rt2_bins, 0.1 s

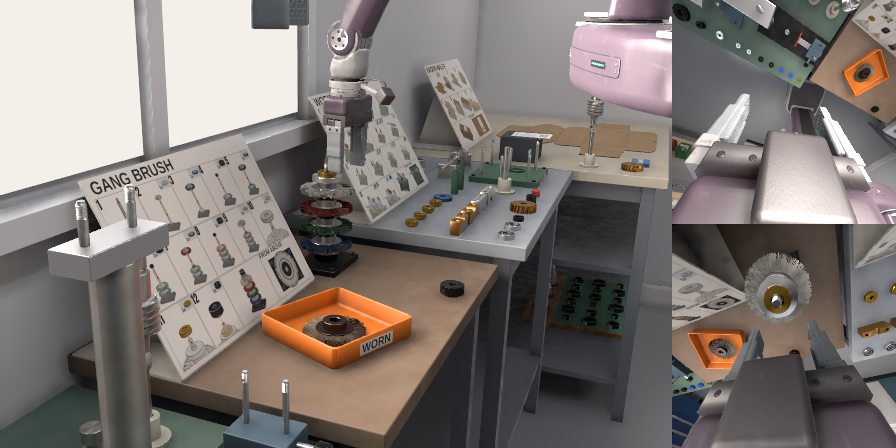R 475 -401 212, 1 0 -100, -46 -89 0, 64. L 467 318 489, 0 0 -100, 0 -100 0, 94. Base. Camera 357 935 497, 10 -95 -29, -99 -11 1

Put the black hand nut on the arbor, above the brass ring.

0 113 135 118 128 128 128 80 128 128 128 128 128 128 0 128 128 128
